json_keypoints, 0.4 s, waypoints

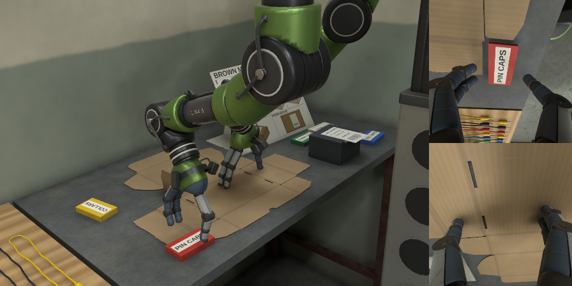R 443 -83 16, 9 1 -100, 2 100 1, 126, tips 0 -75 145, 12 75 146, -12 74 146. L 313 236 54, 0 10 -99, -100 4 0, 79, tips 0 49 145, 12 -48 147, -12 -48 147. Base. Camera -325 758 575, 67 -64 -38, -71 -71 -5
{"right": {"points": [432.8, -84.3, 135.8, 441.7, -156.3, 15.5, 444.9, -10.3, 17.0], "thumb": [0.0, -75.2, 145.4], "index": [11.5, 74.6, 146.0], "middle": [-11.5, 74.3, 146.5]}, "left": {"points": [312.1, 223.3, 173.0, 262.8, 237.5, 53.6, 362.3, 233.6, 53.6], "thumb": [0.0, 48.7, 145.4], "index": [11.5, -47.9, 146.7], "middle": [-11.5, -47.9, 146.7]}, "base": [0.0, 0.0, 0.000]}

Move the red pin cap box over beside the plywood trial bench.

{"right": {"points": [429.5, -84.6, 125.4, 439.3, -153.8, 6.1, 441.2, -16.1, 5.8], "thumb": [0.0, -60.4, 150.3], "index": [11.5, 49.4, 152.8], "middle": [-11.5, 73.6, 146.8]}, "left": {"points": [312.2, 223.1, 141.6, 271.0, 237.1, 22.3, 354.3, 233.8, 22.2], "thumb": [0.0, 39.9, 145.4], "index": [11.5, -39.3, 146.7], "middle": [-11.5, -39.3, 146.7]}, "base": [0.0, -0.1, 0.000]}
